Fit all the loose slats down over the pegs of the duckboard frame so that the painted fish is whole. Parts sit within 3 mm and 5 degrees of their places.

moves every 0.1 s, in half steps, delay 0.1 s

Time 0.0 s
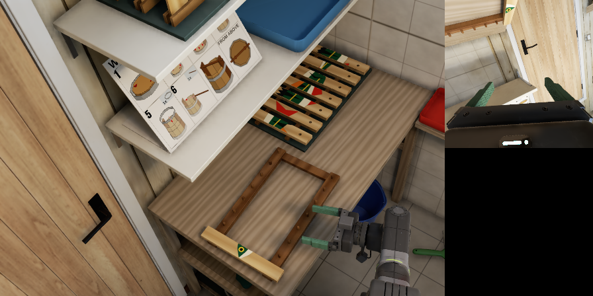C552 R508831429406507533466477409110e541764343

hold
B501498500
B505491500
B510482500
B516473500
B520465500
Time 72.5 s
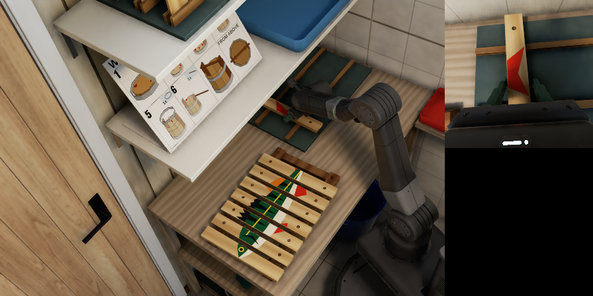C552 R507893580460585534563499577057e568787492

R502500499
hold
hold
hold
R504490499
R504478499
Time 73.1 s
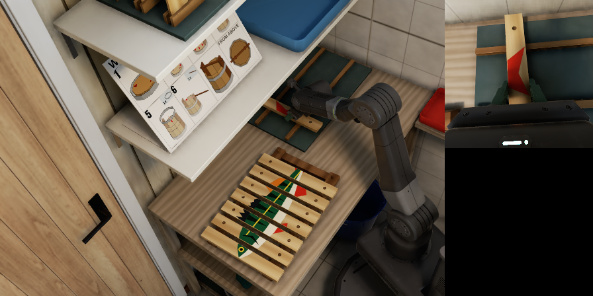C552 R507892580460585534563500577042e568787491

R504464499
R504456495
R508452479502500501500
R511458459
R516470434501500498500
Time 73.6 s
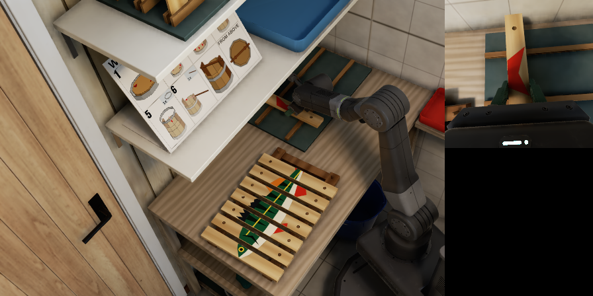C552 R508881575460585534564499577042e573783483

R520486412
R524496397501500498500
R525500387499498498500
R526502383500496500500
R526506383500496500500
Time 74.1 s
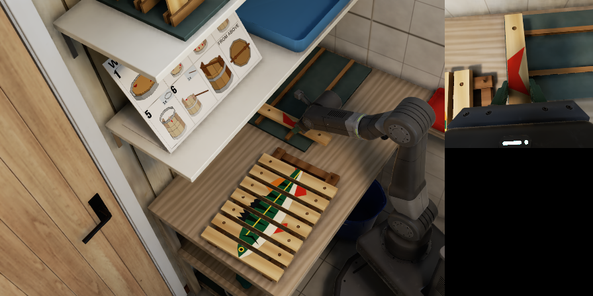C552 R513879547461586534563497578042e587777464

R525512387498496501500
R523520394497494503500
R522526411497494503500
R520526429498496501500
R513520454
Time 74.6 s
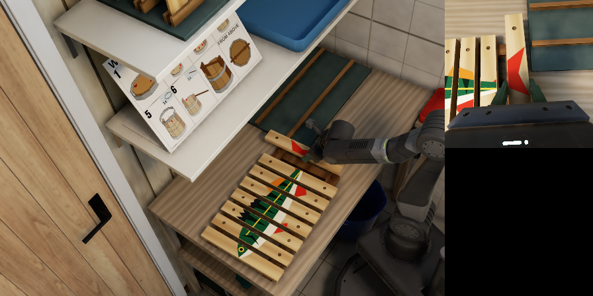C552 R518884521459585532560499580042e601777453

R507512475499498502500
R505506491
hold
R502500501
hold
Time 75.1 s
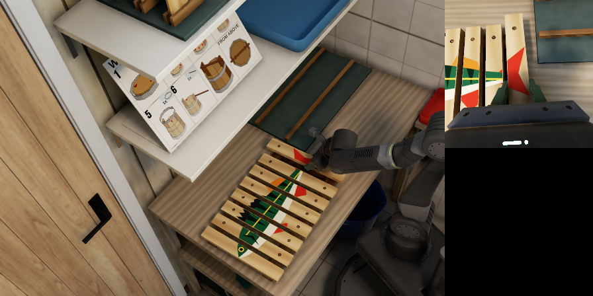C552 R519886517458585531559500581042e602777453

hold
R502502501
R502508501
R502516501
R504522499
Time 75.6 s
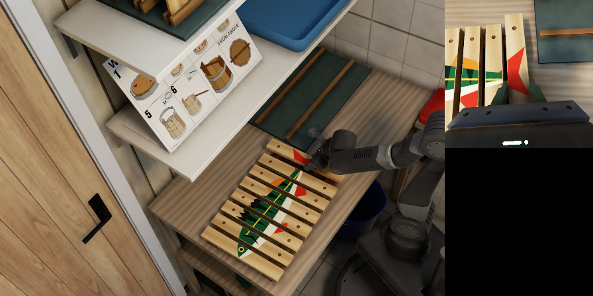C552 R519888517458585531559500581042e600777454

R504526501
R504526501
R504516501
hold
hold
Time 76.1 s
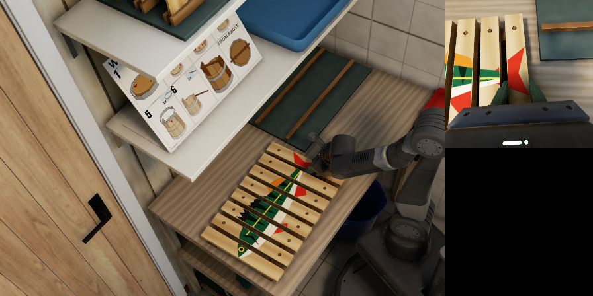C552 R519893517458585531559500581042e595777456

R504502501500500500510
R504502501500500500508
hold
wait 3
R502500499
hold
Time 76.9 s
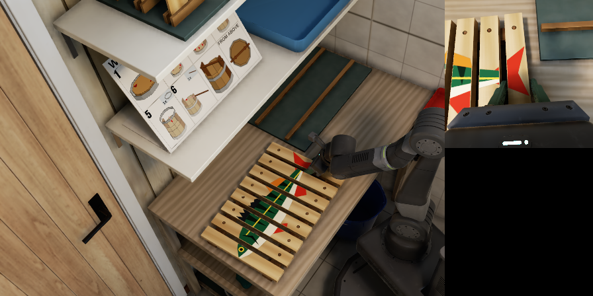C552 R519893518458585531559500581050e595777456

hold
hold
R504488501
R504474501
R504460499
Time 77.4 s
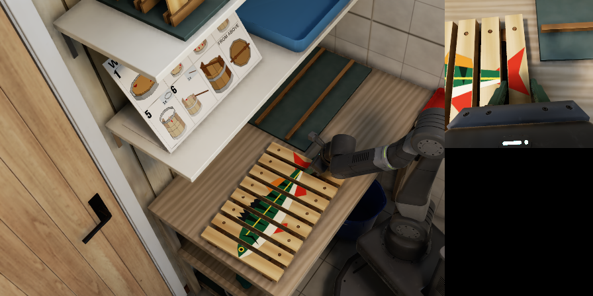C552 R519890517458585531559500581050e598777455

R507448496500500500538
R515432490
R523420484
R531418477
R535424472
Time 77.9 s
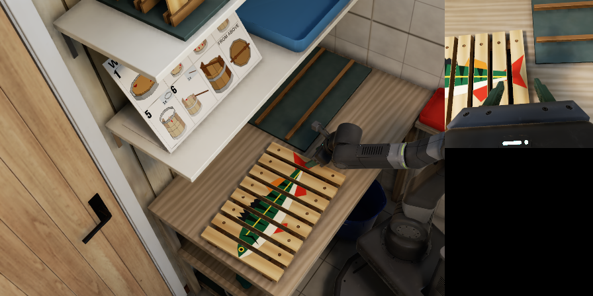C552 R523872514458585531559500581086e617779446

R532438474
R529456479
R518478488
hold
hold
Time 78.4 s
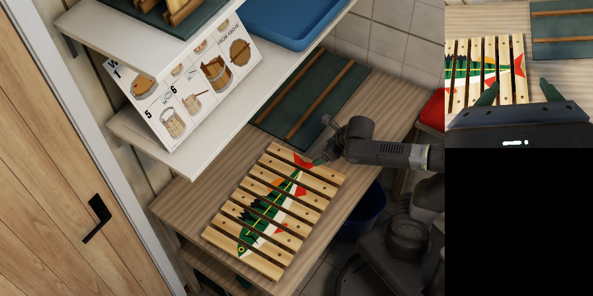C552 R528861509458585531559500581088e630783442

hold
hold
hold
hold
hold
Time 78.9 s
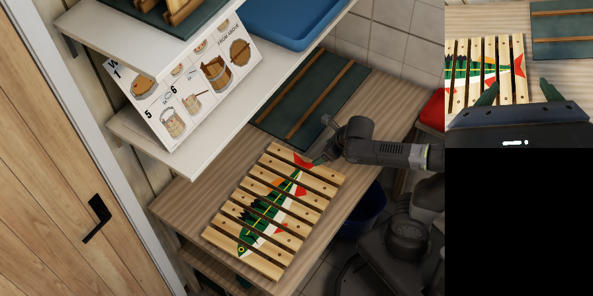C552 R528861509458585531559500581088e630783442

hold
hold
hold
hold
hold
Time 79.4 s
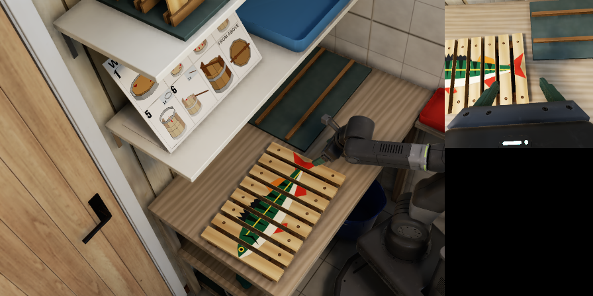C552 R528861509458585531559500581088e630783442

done
